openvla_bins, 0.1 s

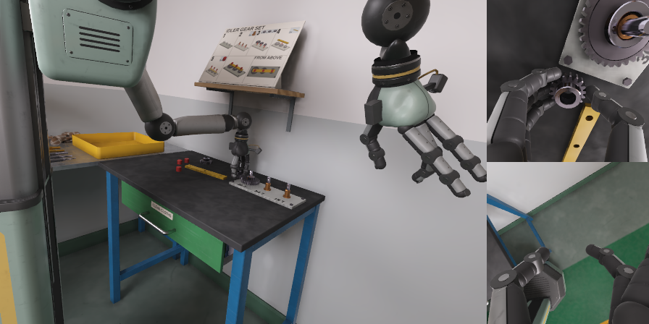R 263 8 426, 28 86 42, 41 28 -87, 50, tips 0 -35 145, 23 102 129, 0 33 147, -23 103 129. L -24 49 1127, -10 96 26, -41 20 -89, 47, tips 0 33 145, 23 -18 147, 0 -31 147, -23 -24 147. Base. Camera 1153, 11 -96 -25

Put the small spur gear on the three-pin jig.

128 128 128 128 128 128 101 128 128 128 128 128 128 128 128 128 128 128 128 129 125 127 128 128 128 64 128 128 128 128 128 128 128 128 128 128 128 128 128 128 128
